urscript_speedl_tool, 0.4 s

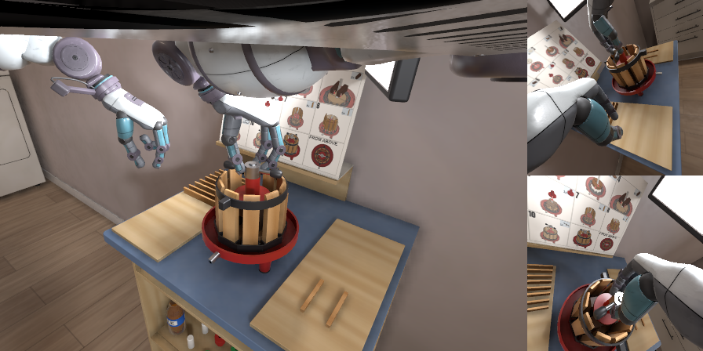R -15 271 566, 0 100 0, 95 0 33, 23, tips 14 35 152, 30 72 152, 7 83 155. L -264 315 648, 1 100 -1, -100 1 -8, 6, tips 21 -39 153, 23 -77 155, 9 -54 93. Base. Camera 489, 2 47 88, 100 -5 0

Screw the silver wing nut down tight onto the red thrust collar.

speedl(in_tool([0.000, 0.000, 0.000, 0.00, 0.00, 0.00]), a=5) # right
rq_move(202) # right
set_thumb([-0.039, -0.050, 0.013]) # right
set_index([0.003, 0.008, 0.002]) # right
set_middle([0.001, 0.030, 0.009]) # right
speedl(in_tool([0.000, 0.000, 0.000, 0.00, 0.00, 0.00]), a=5) # left
rq_move(243) # left
set_thumb([0.000, 0.000, 0.000]) # left
set_index([0.000, 0.000, 0.000]) # left
set_middle([0.000, 0.000, 0.000]) # left
set_base([0.000, 0.000, 0.000])
